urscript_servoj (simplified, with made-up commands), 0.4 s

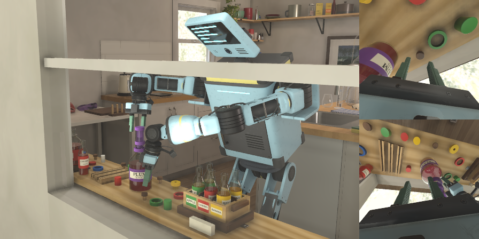R joints 124 83 -97 129 90 -81 24, 397 -356 252, 19 10 -98, -40 92 1, 44. L joints 100 -14 -100 56 -101 66 -157, 508 -165 80, 13 -15 -98, 78 63 1, 44. Torso joints 440. Base. Camera 1470 949 599, -71 -68 -18, -69 72 0
right: servoj([2.1666, 1.4400, -1.6957, 2.2556, 1.5625, -1.4104, 0.4144])
right: rq_move(152)
left: servoj([1.7446, -0.2459, -1.7529, 0.9774, -1.7703, 1.1598, -2.7486])
left: rq_move(153)
set_torso([0.440])
set_base([0.000, 0.000, 0.0000])

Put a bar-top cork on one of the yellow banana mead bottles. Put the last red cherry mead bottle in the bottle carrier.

right: servoj([2.1262, 1.5049, -1.6518, 1.9830, 1.5936, -1.4243, 0.1051])
left: servoj([1.7213, -0.2660, -1.7613, 0.9309, -1.7781, 1.1333, -2.7782])
